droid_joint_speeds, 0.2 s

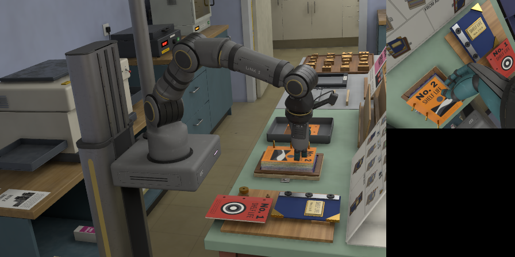R joints 39 37 23 72 -3 83 71, 493 -120 94, -9 77 -63, -6 -63 -77, 12, tips 13 27 104, 18 51 105, 4 52 105. Torso joints 503. Base. Camera 635 -1274 588, -34 88 -34, 94 32 -10

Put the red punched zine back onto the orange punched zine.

[-0.76, -0.68, -0.17, 0.89, -0.96, -0.39, 0.99, 0.84, -0.005, -0.005, 0.000, -0.005, 0.004, 0.000, 0.000, 0.000, 0.000, 0.000, 0.000, 0.000, 0.00]
